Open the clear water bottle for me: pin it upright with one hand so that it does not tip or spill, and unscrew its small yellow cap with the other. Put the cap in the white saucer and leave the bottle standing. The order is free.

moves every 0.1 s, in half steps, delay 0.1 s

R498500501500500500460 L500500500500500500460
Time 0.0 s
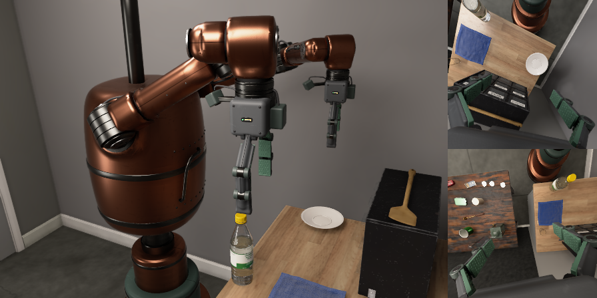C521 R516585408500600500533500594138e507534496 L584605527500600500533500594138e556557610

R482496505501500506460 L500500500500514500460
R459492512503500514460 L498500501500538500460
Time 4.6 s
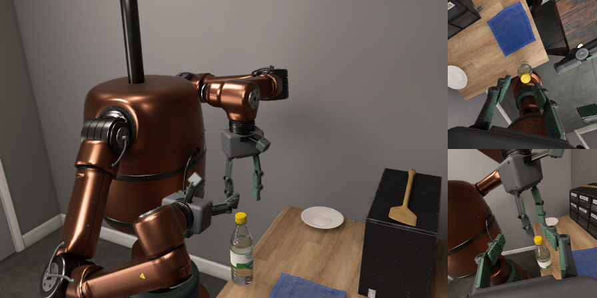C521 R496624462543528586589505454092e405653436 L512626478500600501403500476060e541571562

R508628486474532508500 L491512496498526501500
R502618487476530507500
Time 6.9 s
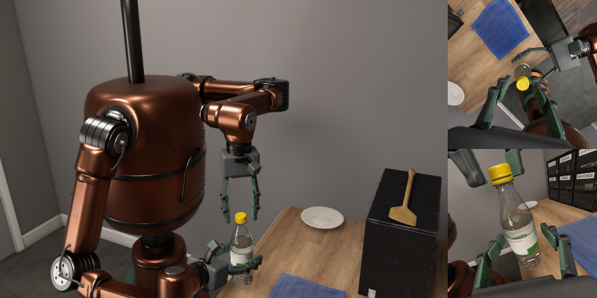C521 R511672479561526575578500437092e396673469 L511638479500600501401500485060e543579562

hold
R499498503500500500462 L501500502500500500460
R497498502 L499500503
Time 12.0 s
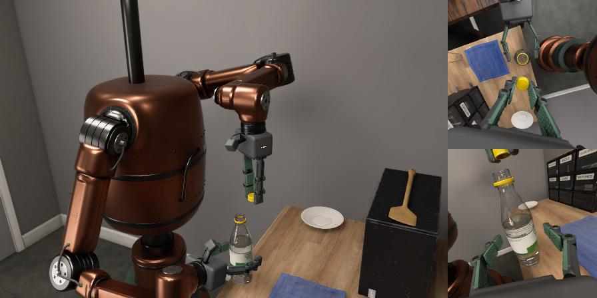C521 R509671477561526575578500437104e394672468 L525629493500600499452501588030e551561582

R443460431 L596524593
R440456426 L596530593
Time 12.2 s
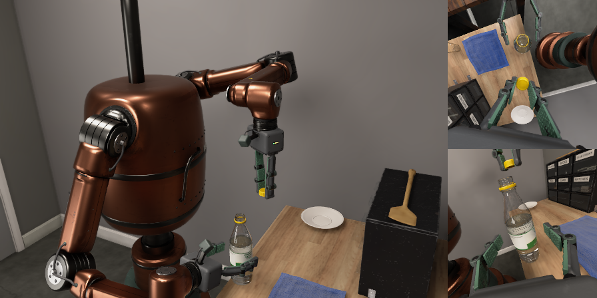C521 R505668472561526575577500437104e391670465 L533631501500600499452500588030e554562591

R443458431 L598536592
R451464442 L595540591
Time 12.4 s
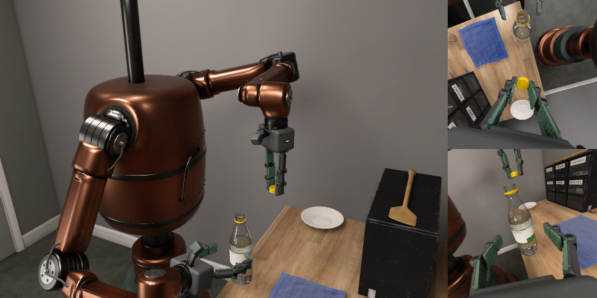C521 R499664466561526575577500437104e388667462 L542633509500600500452500588030e557565600

R466474460 L592546590
R477482472 L591550589
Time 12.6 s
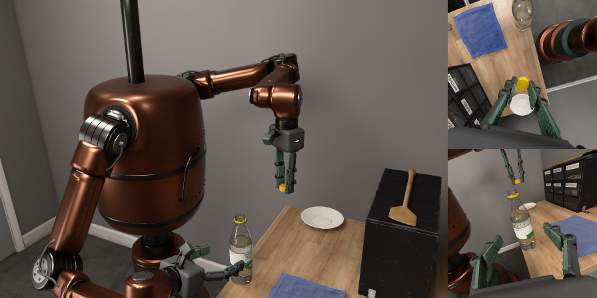C521 R495661461561526575577500437104e386665460 L550637517500600500452500588030e558567608

R487490485 L589558585e508530583
Re501502502 L588564583e504530576
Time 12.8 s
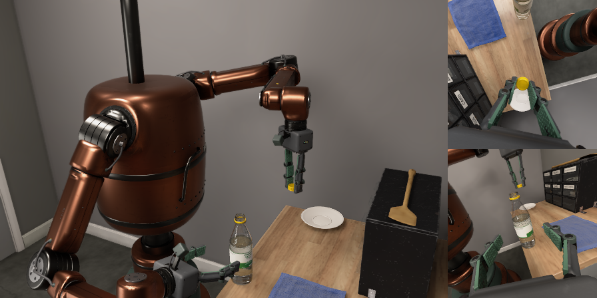C521 R493659458561526575578500437104e386664459 L560643526500600500452500588030e559570616

L585572581
L581578578
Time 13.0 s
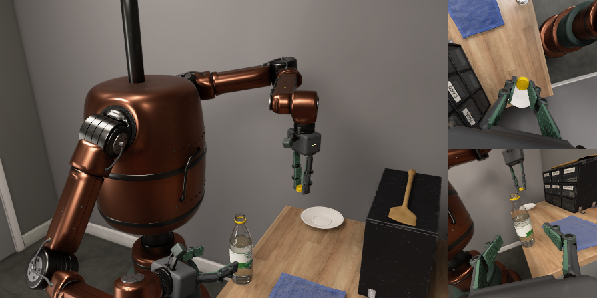C521 R493659458561526575578500437104e386665459 L565647531499600500452500588030e559573622

L576586574
L571594568
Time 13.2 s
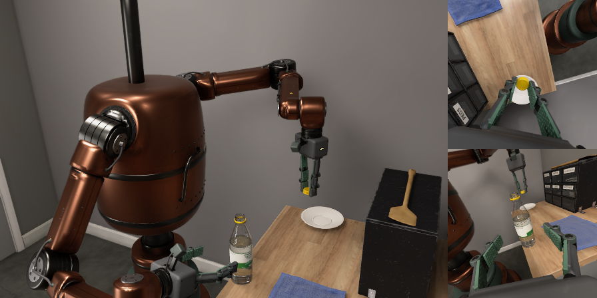C521 R493659458561526575578500437104e386665459 L572654538499600500452500588030e559577627

L564604560
L554608550
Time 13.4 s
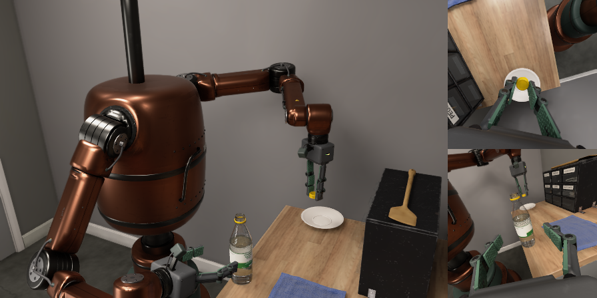C521 R493659458561526575578500437104e386665459 L578662544499600500452500588030e559582631

L540606539e497552515
L527598528e498546505
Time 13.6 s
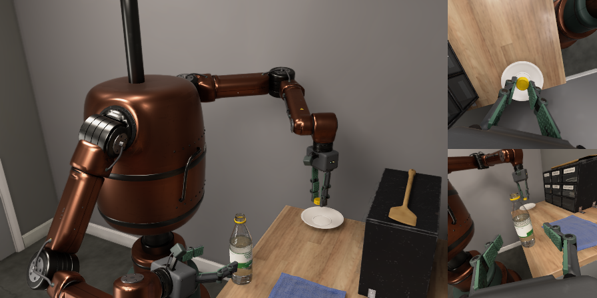C521 R493659458561526575578500437104e386665459 L583672548499600500452499588030e559587632

L513580515
L507562508
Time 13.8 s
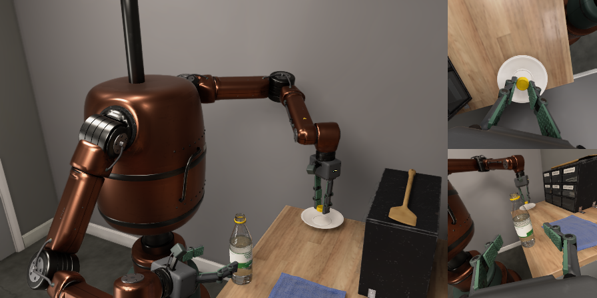C521 R493659458561526575578500437104e386665459 L585680550499600500452500588030e559591632

L504538502
L501524502
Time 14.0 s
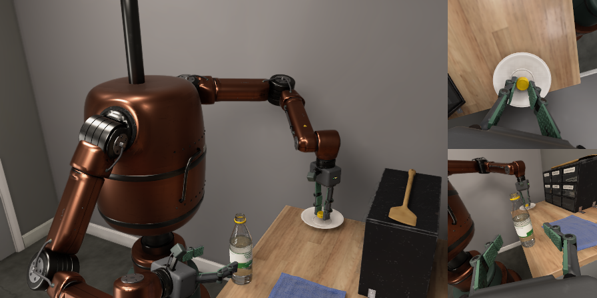C521 R493659458561526575578500437104e386665459 L586685551500600500452500588030e559593632

hold
hold
